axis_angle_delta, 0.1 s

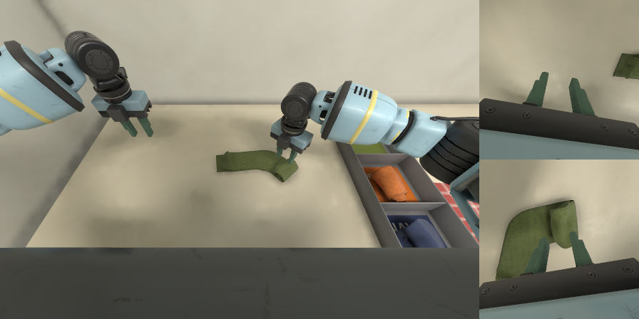R 519 -153 881, -5 -5 -100, -70 -71 7, 35. L 531 287 984, 1 0 -100, 1 -100 0, 36. Base. Head 0 54. Camera 165 0 1348, 59 0 -81, 0 -100 0

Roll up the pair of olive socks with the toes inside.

right position: -1.0 -1.1 0.3; rotation: 0.72 -0.70 -0.06 8.3
base: 0.0 0.0 0.0
